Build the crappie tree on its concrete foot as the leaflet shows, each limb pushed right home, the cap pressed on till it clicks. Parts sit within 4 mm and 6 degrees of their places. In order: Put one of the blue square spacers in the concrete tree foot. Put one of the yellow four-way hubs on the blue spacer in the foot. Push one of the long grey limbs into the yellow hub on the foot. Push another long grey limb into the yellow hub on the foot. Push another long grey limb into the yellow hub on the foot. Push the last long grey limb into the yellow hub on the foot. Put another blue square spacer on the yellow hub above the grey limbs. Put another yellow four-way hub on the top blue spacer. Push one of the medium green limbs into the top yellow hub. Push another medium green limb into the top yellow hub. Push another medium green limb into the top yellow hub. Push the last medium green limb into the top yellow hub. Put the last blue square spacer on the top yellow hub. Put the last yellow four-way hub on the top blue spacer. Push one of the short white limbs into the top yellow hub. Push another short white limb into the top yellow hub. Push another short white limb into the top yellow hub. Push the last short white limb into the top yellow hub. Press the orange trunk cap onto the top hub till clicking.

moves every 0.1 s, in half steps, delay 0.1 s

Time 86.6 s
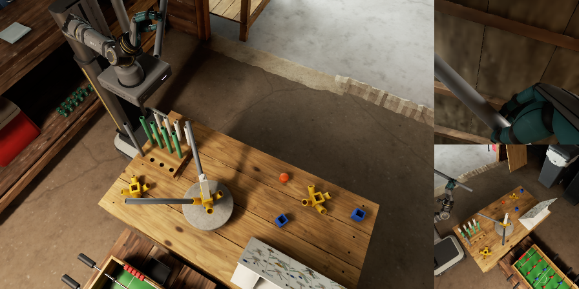C560 R453630428599484498484403480015t511527606i519554606m503554608e356675485

B502527449
B503530443
B503532438
B503534434
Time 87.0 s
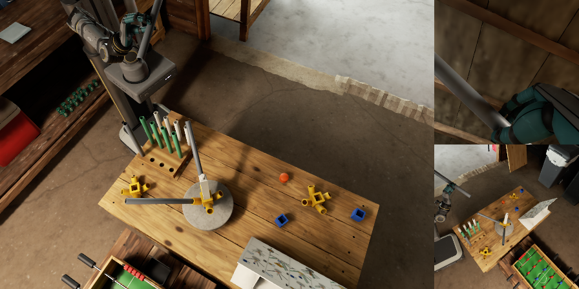C560 R445629425597484483482403483015t511527606i519554606m503554608e358675496

B503537430
B504539425
B505540422
B505541420
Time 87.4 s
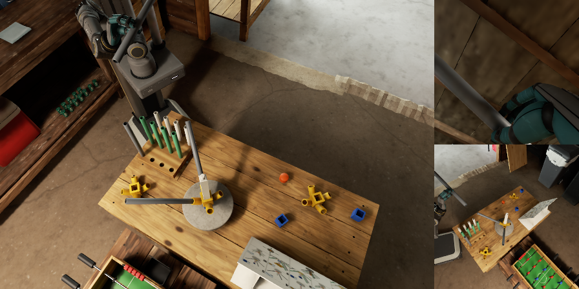C560 R436629422593484466479403487015t511527606i519554606m503554608e364675510

B504543418
B504544416
B505544415
B505544415
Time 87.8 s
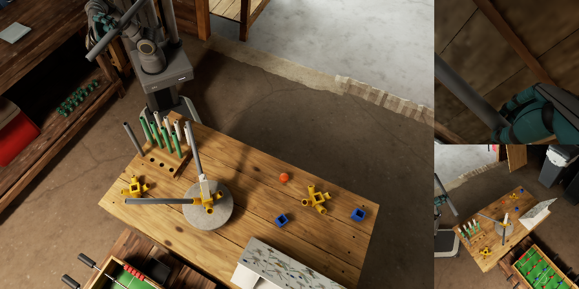C560 R421629422580484442476403493015t511527606i519554606m503554608e374675524

B505544416
B505544416
B505543417
B505542419
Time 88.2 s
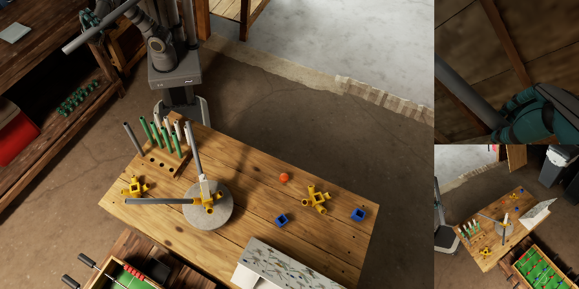C560 R407629425563484424475403499015t511527606i519554606m503554608e388675536

B504541422
B504539425
B504537428
B504535432
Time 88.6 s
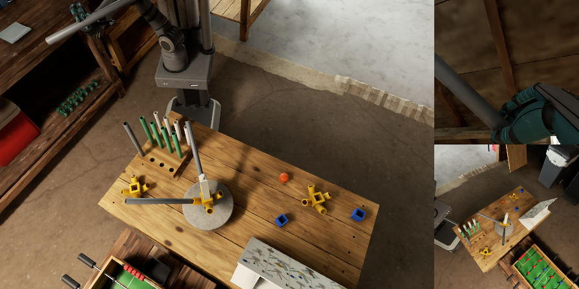C560 R397629430545484412475403504015t511527606i519554606m503554608e403675543

B503533437
B502531441
B502528446
B502525452
